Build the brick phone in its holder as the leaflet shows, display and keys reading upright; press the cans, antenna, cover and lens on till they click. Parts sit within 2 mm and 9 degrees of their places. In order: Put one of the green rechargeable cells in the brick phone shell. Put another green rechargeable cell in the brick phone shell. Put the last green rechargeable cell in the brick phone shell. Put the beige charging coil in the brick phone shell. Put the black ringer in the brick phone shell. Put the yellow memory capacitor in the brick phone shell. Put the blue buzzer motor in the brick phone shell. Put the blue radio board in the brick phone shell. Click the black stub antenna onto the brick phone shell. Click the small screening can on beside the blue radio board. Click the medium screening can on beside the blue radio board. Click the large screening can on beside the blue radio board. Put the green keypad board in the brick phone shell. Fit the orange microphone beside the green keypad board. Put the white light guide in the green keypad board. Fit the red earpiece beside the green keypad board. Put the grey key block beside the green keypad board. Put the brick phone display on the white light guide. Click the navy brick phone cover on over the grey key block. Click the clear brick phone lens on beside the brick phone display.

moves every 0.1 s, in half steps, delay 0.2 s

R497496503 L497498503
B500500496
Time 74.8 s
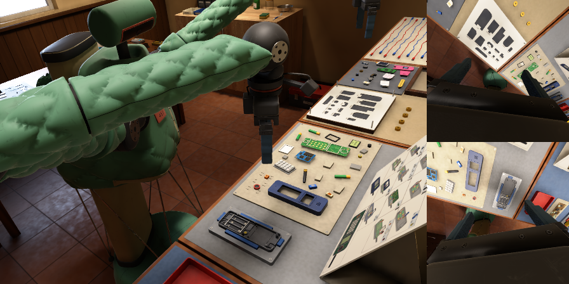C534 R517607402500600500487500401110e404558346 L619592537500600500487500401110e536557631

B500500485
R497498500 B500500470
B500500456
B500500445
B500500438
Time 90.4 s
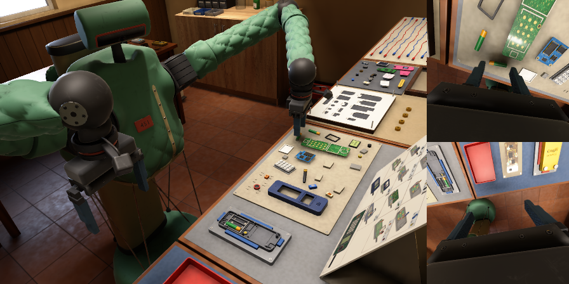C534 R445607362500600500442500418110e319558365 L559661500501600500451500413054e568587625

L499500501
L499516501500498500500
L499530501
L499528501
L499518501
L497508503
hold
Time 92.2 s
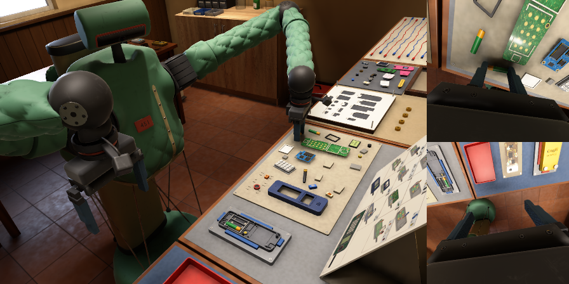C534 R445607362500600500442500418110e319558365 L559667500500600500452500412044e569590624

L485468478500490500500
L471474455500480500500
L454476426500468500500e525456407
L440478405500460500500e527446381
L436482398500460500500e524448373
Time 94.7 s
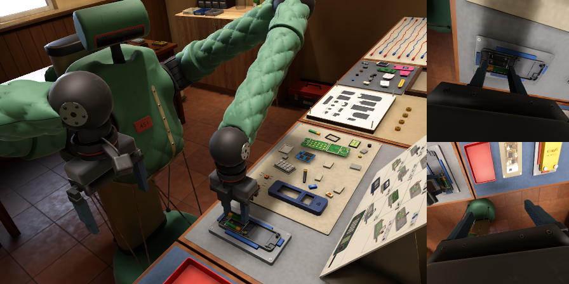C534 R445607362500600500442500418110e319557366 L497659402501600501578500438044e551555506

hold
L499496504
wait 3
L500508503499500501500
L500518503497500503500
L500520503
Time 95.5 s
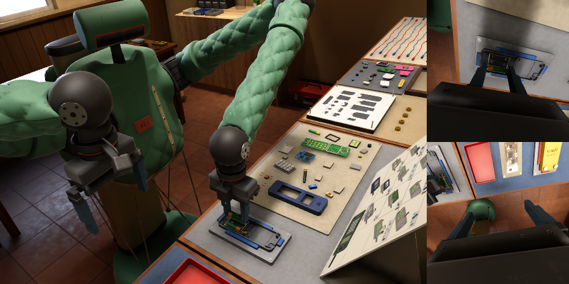C534 R445607362500600500442500418110e319557366 L497659402501600501578500438044e551555506

L500514503
L499510504
L499508504
L500504503
hold
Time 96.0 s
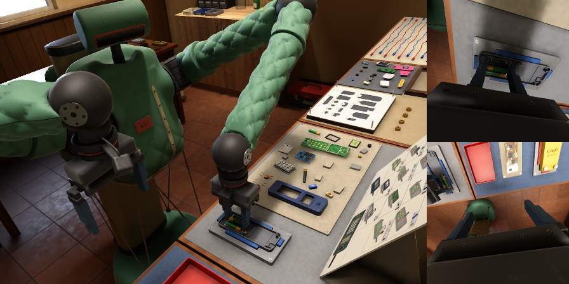C534 R445607362500600500442500418110e319557366 L497664402499600500578500438044e552558505

hold
L500500503499500501510
L500498503499500501504
L500500503500500500500
hold
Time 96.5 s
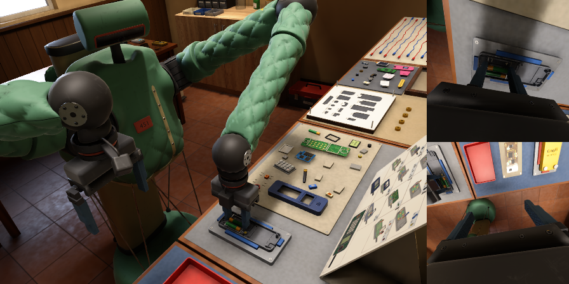C534 R445607362500600500442500418110e319557366 L497665402499600499578500438054e553559505

L499498501
hold
L499496501
L500492503
L499482504
L499472504
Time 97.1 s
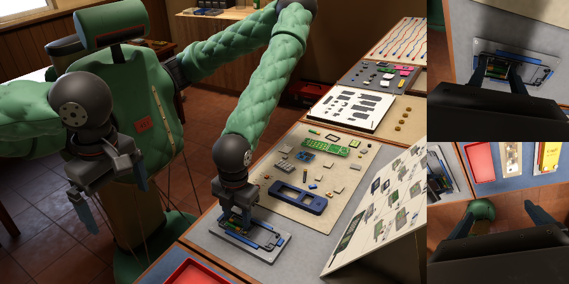C534 R445607362500600500442500418110e319557366 L497664402499600499578500438048e553559505

L508470515500500500506e500492508
L524474536e511492529
L542478560500502500500e527496557
L559482584500504500500e538500583
L568482597e540502599
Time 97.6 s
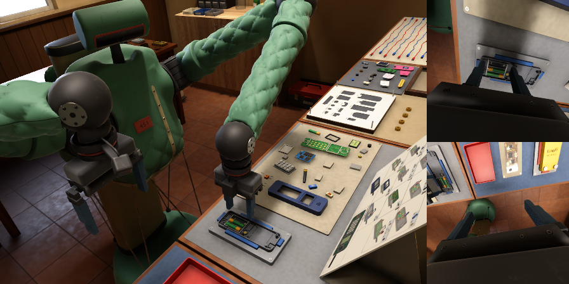C534 R445607362500600500442500418110e319557366 L503658409499600500578500437054e556555515

L570484602500504500500e539504603
L568490600e536508606
L570492599501504499500e532514605
L570494599e526518608
L573494601501504499500e522520612
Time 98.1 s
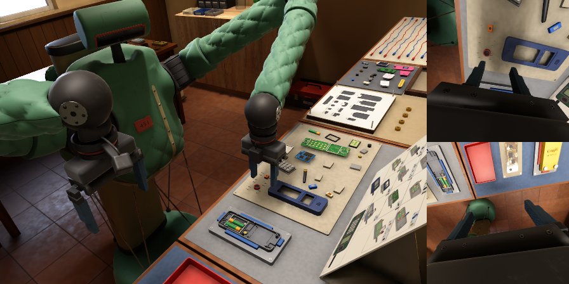C534 R445607362500600500442500418110e319558365 L522655436499600499576500435054e566555547

L571496603e518524611
L571496603500504500500e512526614
L570500602e506532609
L570500602501504499500e502534610
L570502599503504500500e498536603
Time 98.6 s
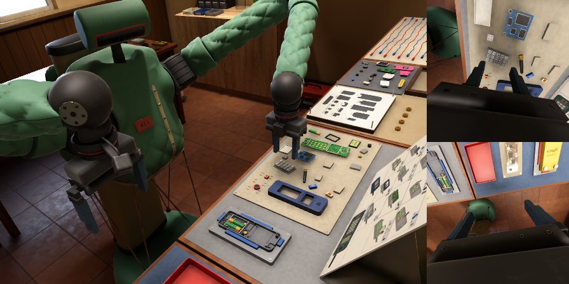C534 R445607362500600500442500418110e319558365 L543655464499600499573500432054e570561582

L570504599e492540604
L571506600501504499500e489546604
L571508600e485548603
L565510592501504499500e489564593
L556514581e492574580
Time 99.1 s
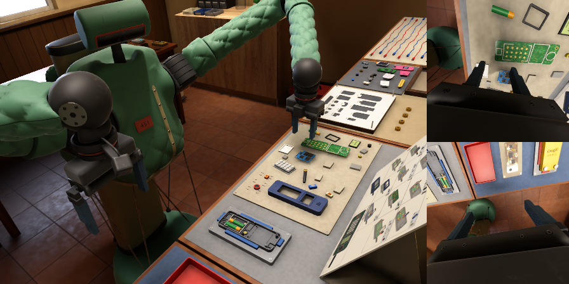C534 R445607362500600500442500418110e318558365 L563657491500600500571500430054e567573614

L545514563
L529514543500502500500
L514510523
L505502510
hold
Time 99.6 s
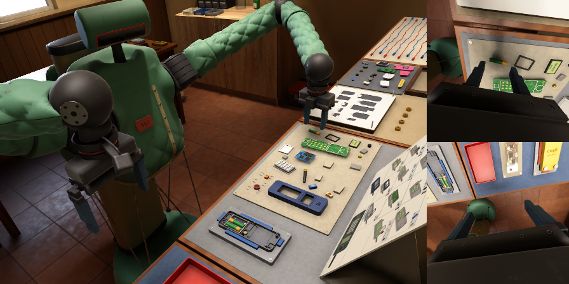C534 R445607362500600500442500418110e319558365 L574661505499600500569500428054e565586630

hold
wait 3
L499498499
hold
hold
hold
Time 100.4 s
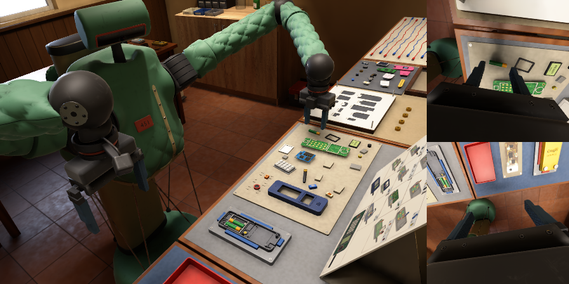C534 R445607362500600500442500418110e319558365 L574661505500600500569500428054e565586630

L499516501e509516490
L500530500500502500500e515534489
L500528500e514528488
L499518501
hold
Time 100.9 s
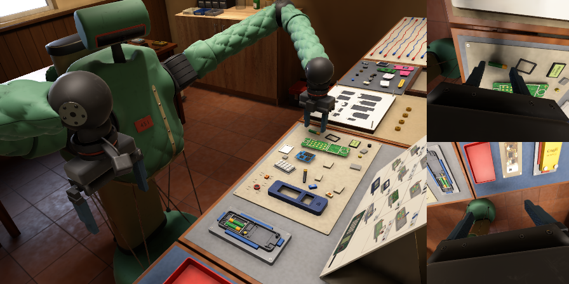C534 R445607362500600500442500418110e319558365 L574665505500600500569500427054e566591629

hold
L499498501
hold
hold
hold
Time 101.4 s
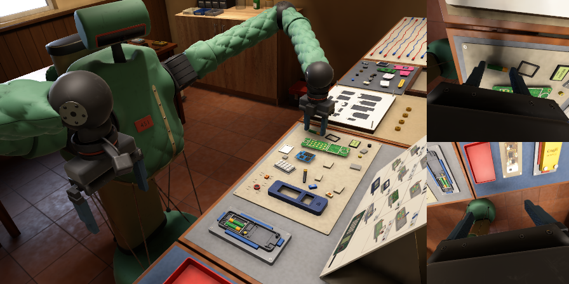C534 R445607362500600500442500418110e319558365 L574667505500600500569500427054e566591629

L499496501500500500487
hold
hold
hold
L499494501
L499488501500500500496
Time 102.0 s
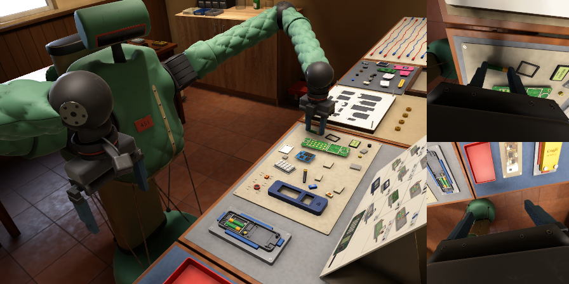C534 R445607362500600500442500418110e319558365 L574667505500600500569500427044e566591629

L499480501
L499470501
L491466492
L476472470
L458478445500498500500e523466437
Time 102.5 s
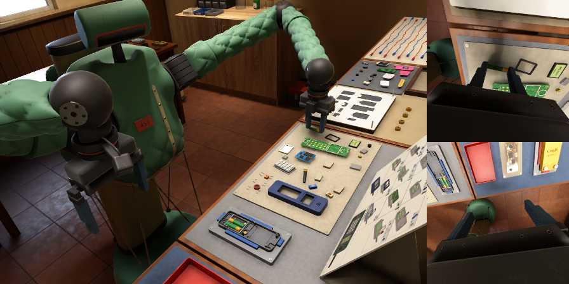C534 R445607362500600500442500418110e319558365 L574662505500600500569500427044e566589629

L441478419500496500500e528452409
L432480408500496500500e529452394
L428484404500496500500e529456385
L429488408e524464384
L431490407497496500500e519466382
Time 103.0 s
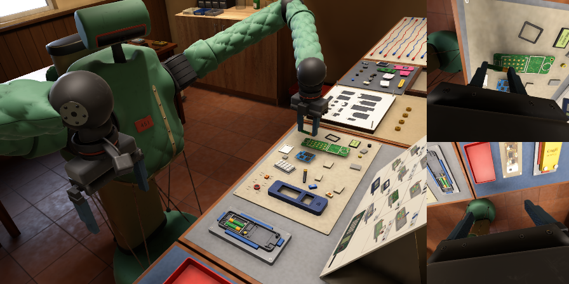C534 R445607362500600500442500418110e319558365 L561657488500600500570500429044e571580611

L429492406e514468378
L431492410499496501500e508474378
L431494407500496500500e504478374
L432496408499496499500e497482376
L431496407497496500500e493484377
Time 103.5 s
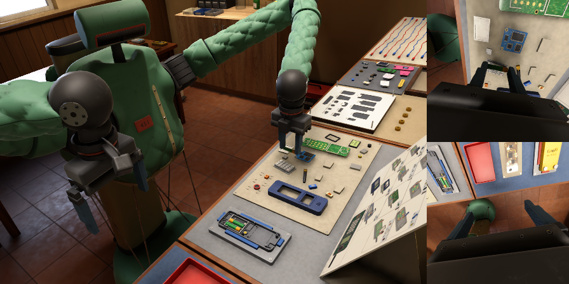C534 R445607362500600500442500418110e319558365 L541655461500600501573501432044e574569579

L431496407499496501500e488488373
L432498408499496501500e483494376
L432500408497496500500e477498379
L431504407499496499500e471502374
L431504407500496500500e467504378
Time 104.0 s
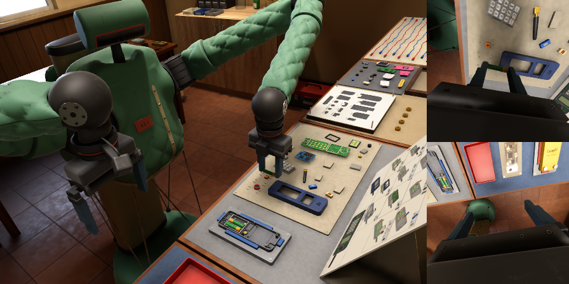C534 R445607362500600500442500418110e319558365 L522655435500600501576501435044e571564546

L435506414499496501500e466508388
L441508425497496500500
L458508445
L470508462
L483504480
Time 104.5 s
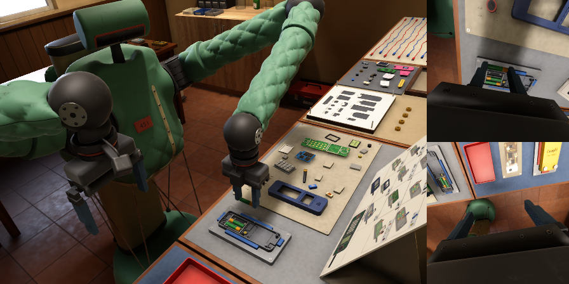C534 R445607362500600500442500418110e319557365 L504657410500600500578500438044e561563516

L494500495500498500500
hold
hold
hold
hold
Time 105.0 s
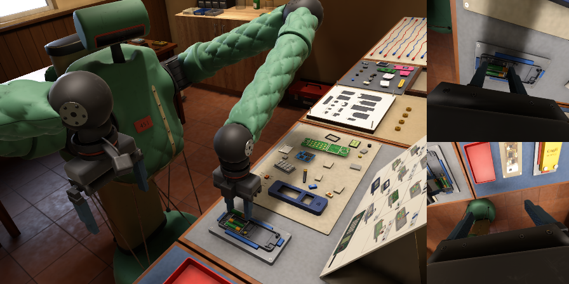C534 R445607362500600500442500418110e319557366 L499659404500600500579500438044e558564509

hold
L500496506
hold
hold
hold
L497508503
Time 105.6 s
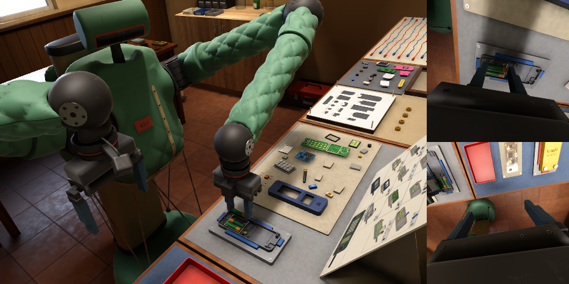C534 R445607362500600500442500418110e319557366 L499659405500600500579500438044e559564510

L499518504
L500520503
L500516503
L500510503
L499508504
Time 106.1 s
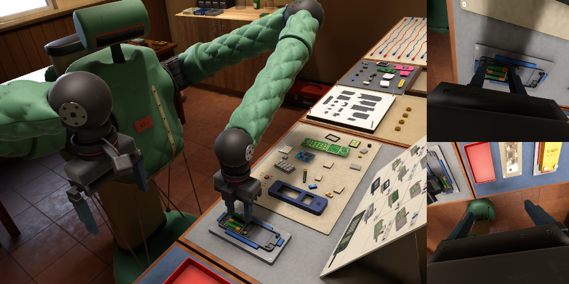C534 R445607362500600500442500418110e319557366 L499663405500600500579500438044e559566509

hold
L500502503
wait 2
L500498503500500500510
L500498503500500500504
hold
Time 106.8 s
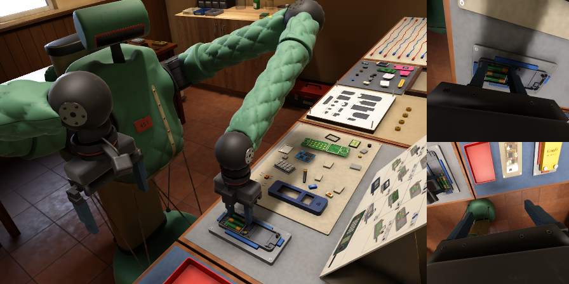C534 R445607362500600500442500418110e319557366 L499665405500600500579500438044e559567508

hold
L500496503
L500490503
L499482504
L497474503e494492497
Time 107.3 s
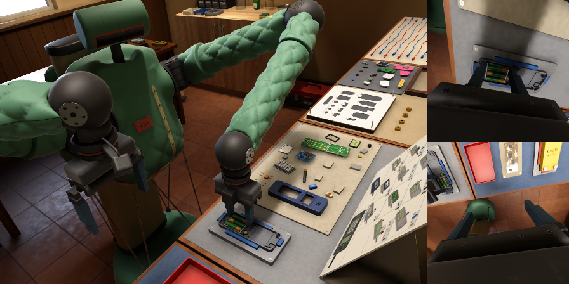C534 R445607362500600500442500418110e319557366 L499664405500600500579500438048e559567508

L510468507500502500480
L533468511500506500500
L562472521500508500500
L586478530500510500500
L601482532500512500500e533516559
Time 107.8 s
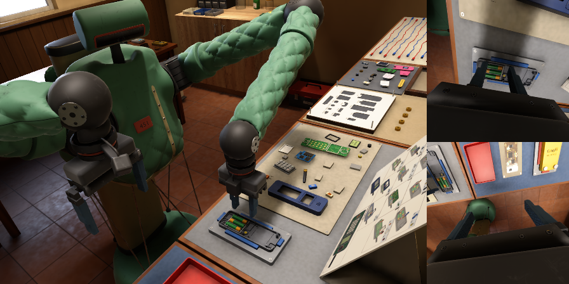C534 R445607362500600500442500418110e319557366 L504658406500600500577500436033e560564512

L605486533500512500500
L599492534500512500500
L604498535500514500500
L606504535499514499500e525528550
L606508535500512497500
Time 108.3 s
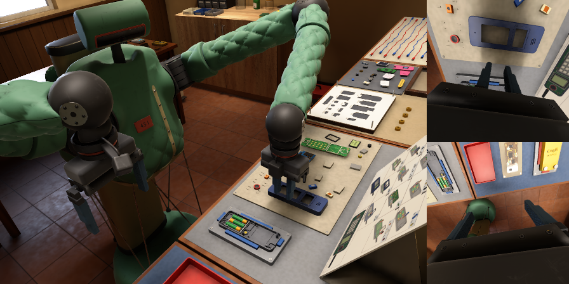C534 R445607362500600500442500418110e319558366 L532655414499600500569501428028e569568530

L596510531501512499500
L582516529500510500500
L562520521499508499500
L540520515499506499500
L522514509
